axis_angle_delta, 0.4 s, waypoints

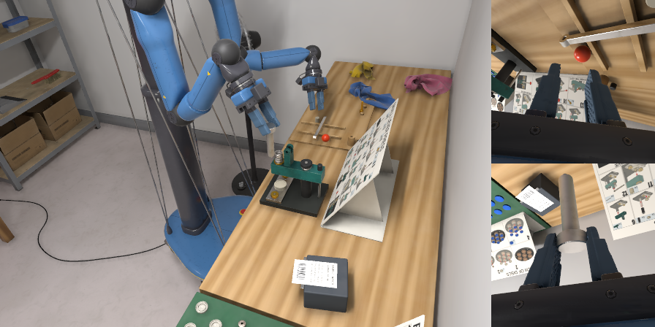R 459 -303 1158, 55 -15 -82, 27 96 0, 33. L 439 255 903, 27 -59 -76, 65 69 -30, 31. Base. Camera 802 -1102 1717, -37 70 -61, 91 40 -10

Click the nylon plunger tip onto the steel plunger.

right position: 0.1 0.0 0.0; rotation: 0.37 0.43 0.82 0.2; gripper: 0.0
left position: -2.2 7.1 -5.2; rotation: 0.78 -0.62 -0.10 17.8
base: 0.0 0.0 0.0
